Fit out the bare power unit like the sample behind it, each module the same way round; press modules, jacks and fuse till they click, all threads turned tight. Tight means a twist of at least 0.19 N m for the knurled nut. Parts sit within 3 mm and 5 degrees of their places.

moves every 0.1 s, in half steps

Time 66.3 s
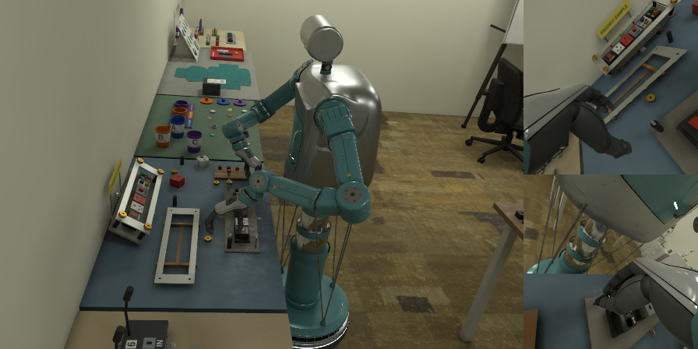C529 R511742662501600502575500434008t515536625i521559625m504558625e519695738 L490727555500600500600500505073t515497624i521409626m504409625e578671520

R500530500
R502516500
hold
hold
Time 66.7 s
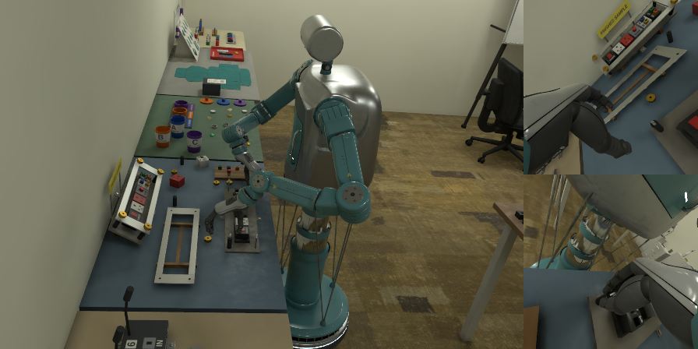C529 R511746662501600501575500434008t515535625i521559625m504558625e520696738 L490727555500600500600500505073t515497624i521409626m504409625e578671520

Rt501505499i500497499m500499500
R500500500t500501500i500500501m500500501
Rt500499500i500501500m500501500
R500496500t500499500i500502500m500502500
R500486500t500498499i500502499m500503499
R500474500t500497500i500503500m500503500
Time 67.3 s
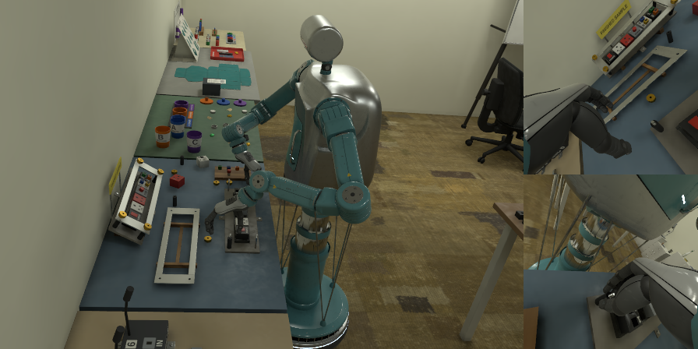C529 R511744662501600502575500434012t515533625i521561625m504560625e520696738 L490727555500600500600500505073t515497624i521409626m504409625e578671520

R500458500t500491499i500508500m500509500
R498448502500502500500i500507500m500507500
R481450511500508500500t500494500
R460462525500518500500m500502500
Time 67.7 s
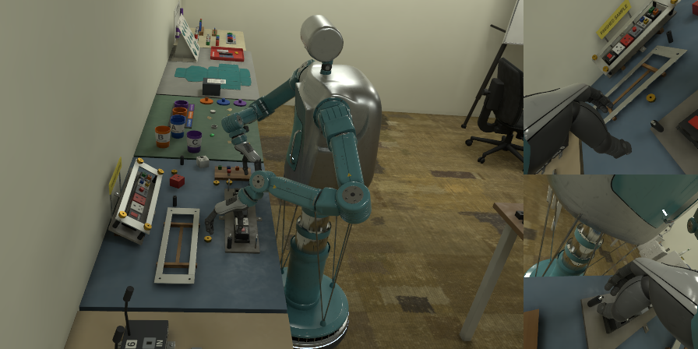C529 R508734663501600502573501431028t515525624i521568625m504568625e518693739 L490727554500600500600500505073t515497624i521409626m504409625e578671520

R431476543500536500500
R406490560500552500500
R393498569500560500500
R391500571500562500500
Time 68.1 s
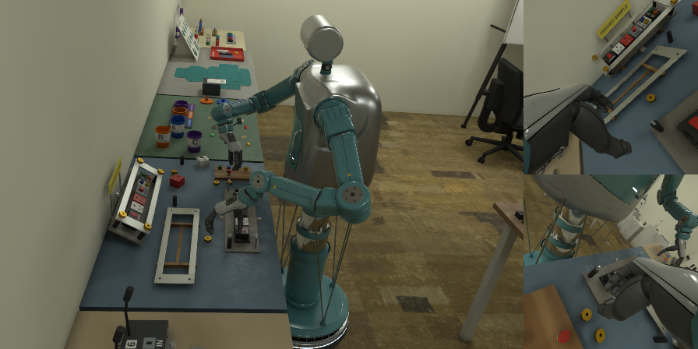C529 R489732676501600501542500409029t515525625i521568625m504568625e520689749 L490727555500600500600500505073t515497624i521409626m504409625e578671520

R391500571500562502500
R391500571500562502500
R391500571500562502500
R389500568500562502500
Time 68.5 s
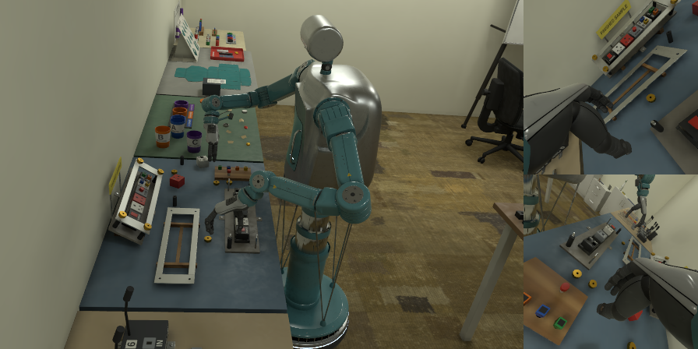C529 R466732691501600500499500400029t515525625i521568625m504568625e521685754 L490727555500600500600500505073t515497624i521409626m504409625e578671520

R389500568500562502500
R391500569500562502500
R393504567502560502500
R399512561502558502500
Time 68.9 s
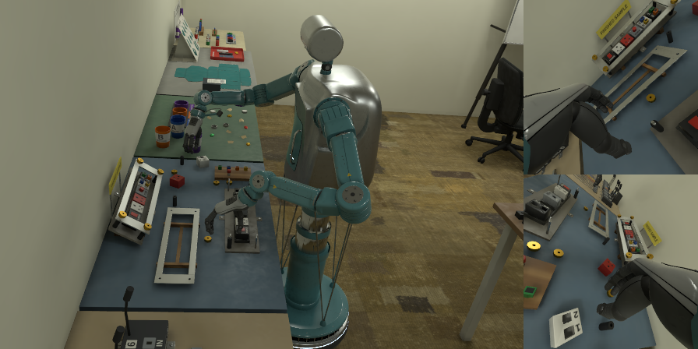C529 R444733706501600500456500410029t515525625i521568625m504568625e518683753 L490727555500600500600500505073t515497624i521409626m504409625e578671520

R418526550502550502500
R441540536502540502500
R469542518502526502500
R488536503502512502500
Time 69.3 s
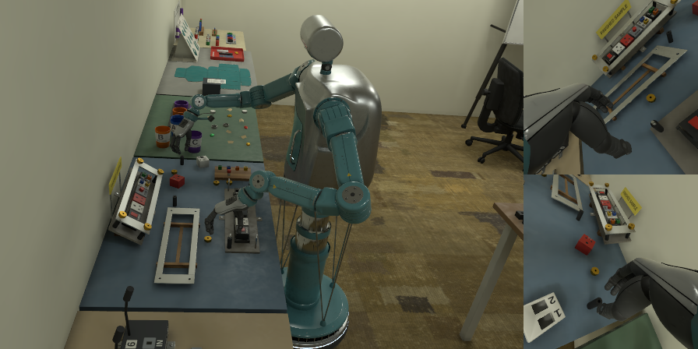C529 R433740713501600500435500424029t515525625i521568625m504568625e515684749 L490727555500600500600500505073t515497624i521409626m504409625e578671520

R498524498502504502500
hold
hold
hold
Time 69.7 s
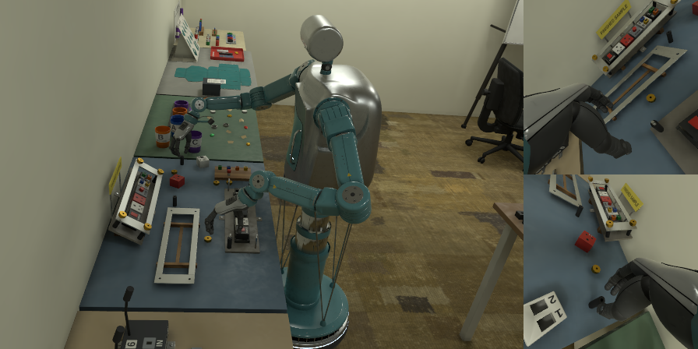C529 R433742712500600500434500425029t515525625i521568625m504568625e515685748 L490727555500600500600500505073t515497624i521409626m504409625e578671520

R502512500t500505499i500498500m500498500
R502524500t500507499i500496500m500496500
R502528500i500496500
R502524500t500504500i500496500m500496500
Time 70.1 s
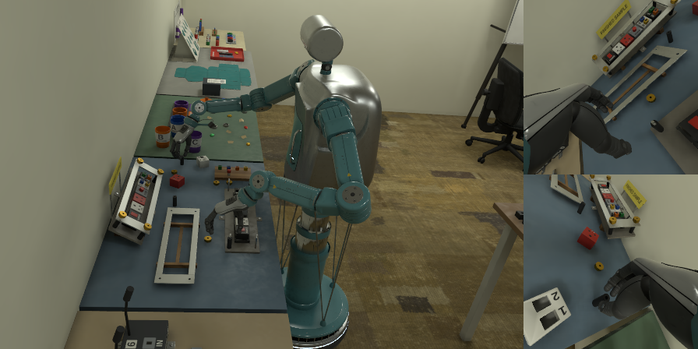C529 R433746712500600500434500425019t515531624i521565625m504565625e516686747 L490727555500600500600500505073t515497624i521409626m504409625e578671520

R502516500t500503500i500496500m500496500
Ri500496500m500496500
Rt500503500i500495500m500496500
Rt500503500i500495500m500496500
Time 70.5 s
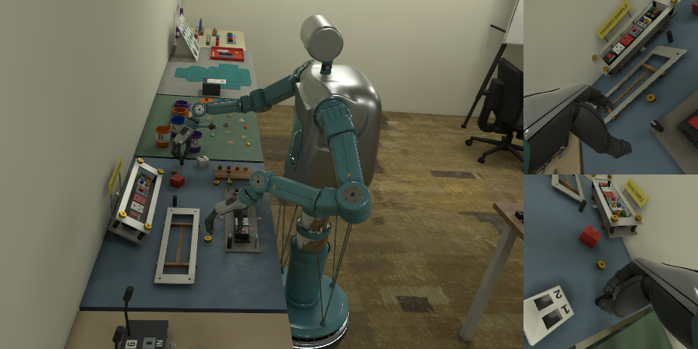C529 R433748712500600500434500425012t515533624i521560625m504560625e516687746 L490727555500600500600500505073t515497624i521409626m504409625e578671520

Rt500503500i500495500m500496500
Rt500499500i500499500m500496500
Rt501502499i500498499m501500500
Rt501507498i500497498m501500499
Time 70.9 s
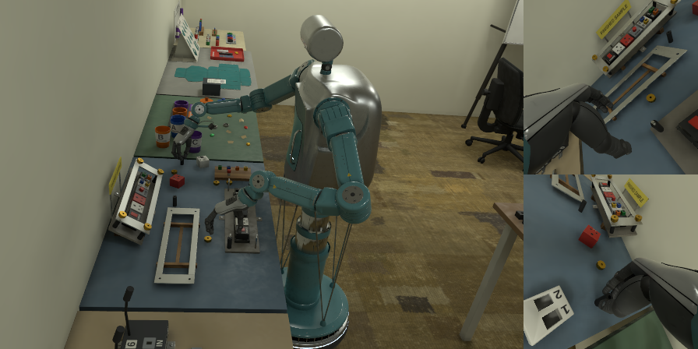C529 R433748712500600500434500425010t515533624i521557625m504558625e516687746 L490727555500600500600500505073t515497624i521409626m504409625e578671520

Rt501511497i500495498m501500499
Rt501509498m500498499
Rm500497499
R500490500
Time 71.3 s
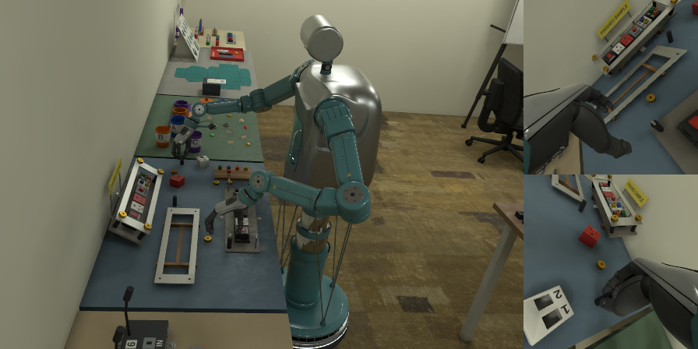C529 R433748712500600500434500425008t515535624i522557625m504559625e516687746 L490727555500600500600500505073t515497624i521409626m504409625e578671520

R500474500498498500500t501508498i499494499m500496499
R504448494500490500500i499494498
R513422487500482500500t501509497
R530414470500474500500i499494498m500496498
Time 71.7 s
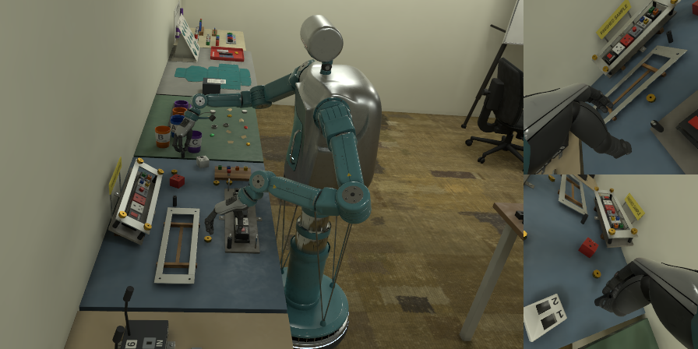C529 R435735710499600500441500419008t515535624i521557625m504558625e516684750 L490727555500600500600500505073t515497624i521409626m504409625e578671520

R556426448500470498500e508480529
R577452429500468498500e514492525
R588478420500466498500
R592496414500466500500
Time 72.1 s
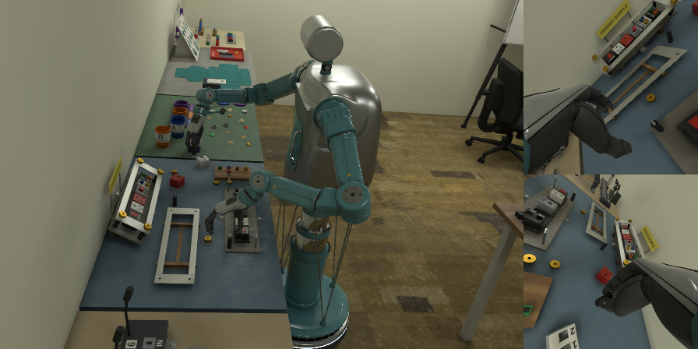C529 R451726696499600501462501408008t515535624i521557625m504558625e518682754 L490727555500600500600500505073t515497624i521409626m504409625e578672520

R592500412498466500500
R594500412498468498500
R594502412500468498500
R590502414500468500500
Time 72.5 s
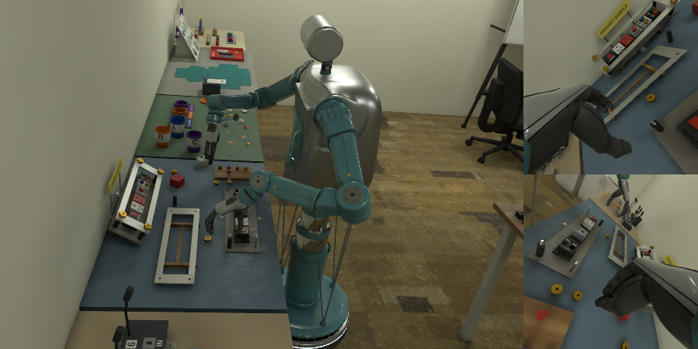C529 R470727677499600501484501401008t515535624i521557625m504558625e520686753 L490727555500600500600500505073t515497624i521409626m504409625e578671520

R588500418498468500500
R579502427498470498500
R567506436500476498500
R547510453500484500500
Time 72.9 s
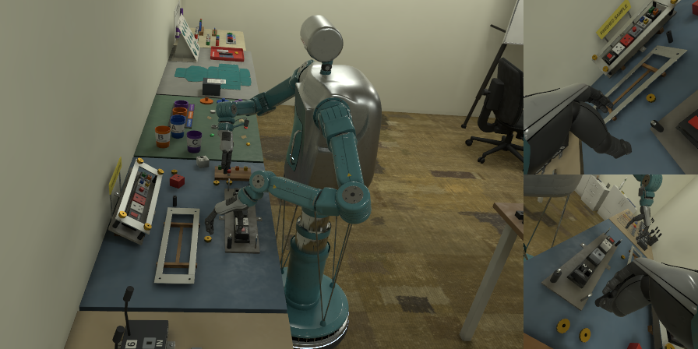C529 R486727662499600501503501400008t515535624i521557625m504558625e519690746 L490727555500600500600500505073t515497624i521409626m504409625e578671520

R530516474500490500500
R515516489
R504510496
hold
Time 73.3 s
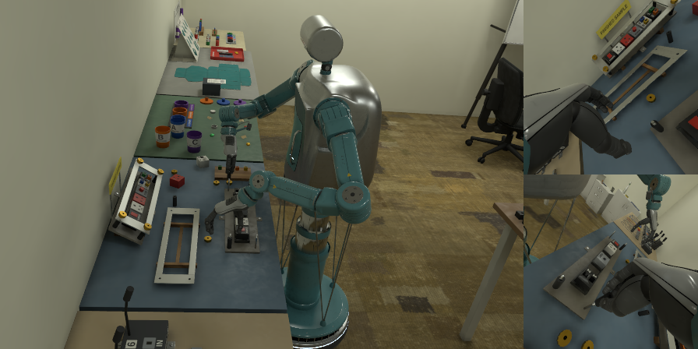C529 R489730660499600500506501400008t515535624i521557625m504558625e520692744 L490727555500600500600500505073t515497624i521409626m504409625e578671520

hold
hold
R500500502496500498500
R500502502494500496500
R500504504496500496500
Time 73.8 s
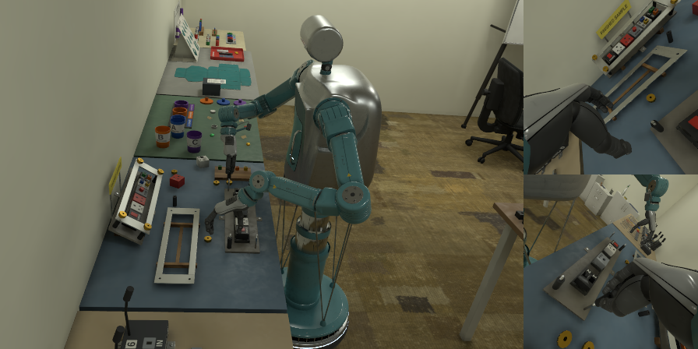C529 R489730660501600498507498400008t515535624i521557625m504558625e520692745 L490727555500600500600500505073t515497624i521409626m504409625e578671520

R500504502498500496500
R500506500
R500508500
R500510500
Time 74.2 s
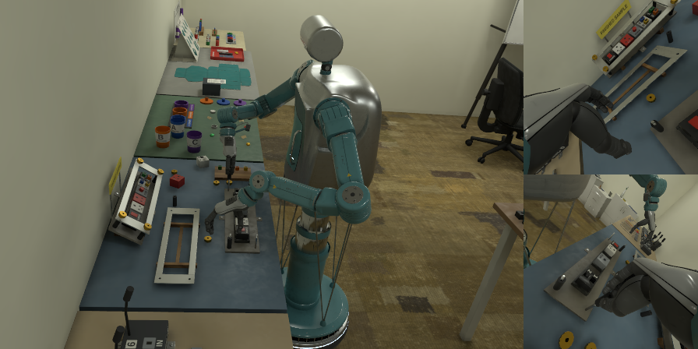C529 R489731660502600497507497400008t515535624i521557625m504558625e521693745 L490727555500600500600500505073t515497624i521409626m504409625e578671520

R500508500
R500506500
R500502500
hold
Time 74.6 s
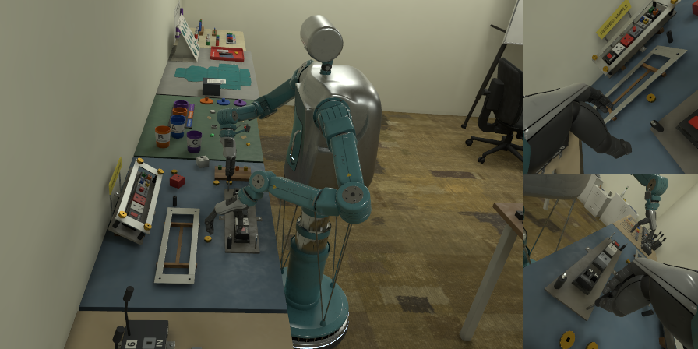C529 R489733660503600498507497400008t515535624i521557625m504558625e521693745 L490727555500600500600500505073t515497624i521409626m504409625e578671520

hold
R500518500
R500538500
R500550500
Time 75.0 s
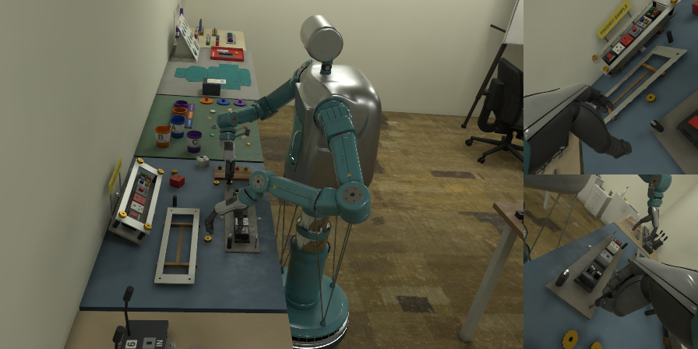C529 R489738660503600498506497400008t515535624i521557625m504558625e522694744 L490727555500600500600500505073t515497624i521409626m504409625e578671520

R500550500
R500542500
R500530500
R500516500
